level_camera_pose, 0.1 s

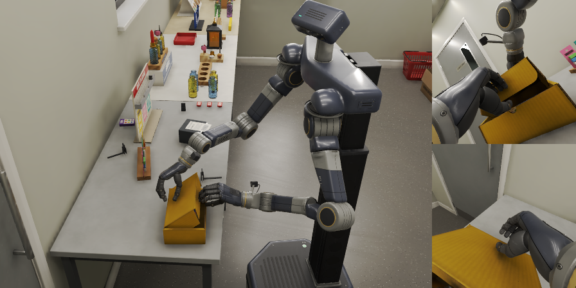R -182 1054 1245, -3 88 -47, -99 -10 -13, 20, tips 16 28 124, 21 63 125, 4 63 125, -12 64 121, -28 66 109. L -48 1059 1239, -87 50 2, 50 87 -1, 31, tips 15 -23 124, 21 -69 125, 4 -70 125, -13 -70 122, -27 -73 109. Base. Camera 1172, 0 55 84, 100 1 0
R454764561497588453401490487020t500500500i500500500m500500500r500500500l500500500 L488765560413550502550587499031t500500500i500500500m500500500r500500500l500500500 B500500500

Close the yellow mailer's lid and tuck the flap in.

R456765561492588453402484487029t498492502m500499500r500501500l500501500 L489766560418557502557582499032i500498501m500500501
